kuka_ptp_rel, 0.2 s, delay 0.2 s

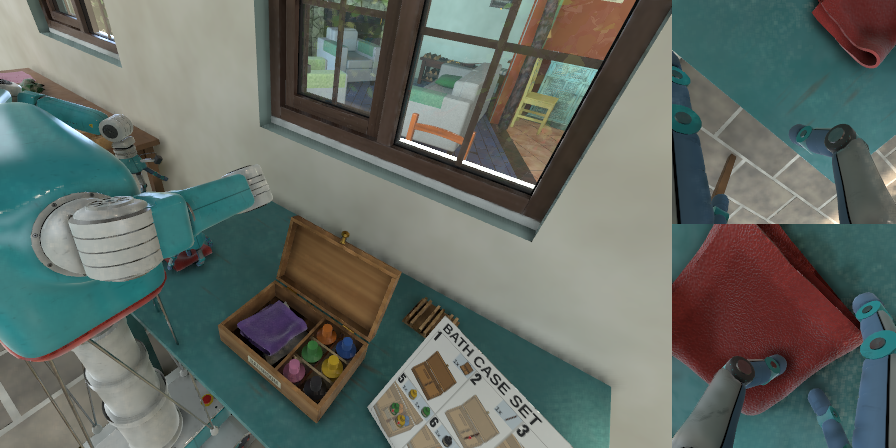R joints 81 3 -109 83 -105 41 15, 318 89 27, 1 25 -97, -1 -97 -25, 33, tips 0 -7 123, 73 0 123, 0 39 123, -73 0 123. L joints 35 81 -53 127 -101 71 -37, 326 337 159, 0 -13 -99, 0 -99 13, 84, tips 0 15 123, 93 0 112, 0 -83 118, -96 0 108. Torso joints 554. Base. Camera -80 -699 811, 67 42 -61, 59 -80 10

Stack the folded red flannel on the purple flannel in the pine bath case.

R: PTP_REL {A1 -0.09, A2 -0.05, A3 -0.03, A4 -0.17, A5 0.04, A6 -0.04, A7 -0.13}
R: GRIP(33.0)
L: GRIP(83.8)
